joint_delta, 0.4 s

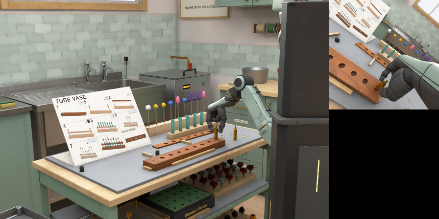R joints -28 -1 136 12 -97 -11, 420 249 94, 0 4 -100, 71 70 3, 8, tips 12 35 149, 29 72 150, 8 54 84, -13 50 75. Torso joints 652. Base. Camera -1382 484 592, 98 0 -22, 0 -100 -1

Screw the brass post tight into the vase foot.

R500500500500500500492t501516499i502485497m500500499r500500500 B500500500
